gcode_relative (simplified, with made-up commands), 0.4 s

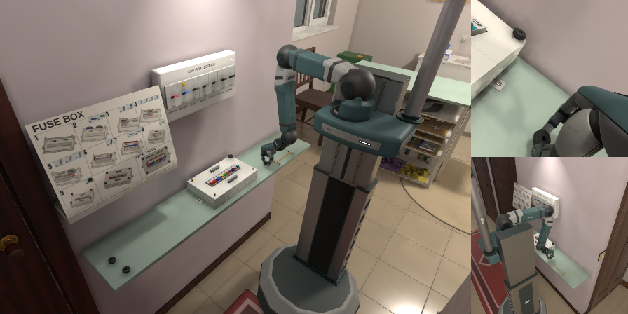R -24 -382 38, -1 -2 -100, -20 -98 2, 9, tips 16 29 124, 16 62 125, 7 44 63. Base. Camera 1069 339 936, -63 -54 -56, -66 75 3

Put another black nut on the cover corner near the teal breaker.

G91 G1 X0.0 Y0.0 Z0.0 A0.0 B0.0 C0.0 S0.0
M100 (base) 24.8 0.0 0.0
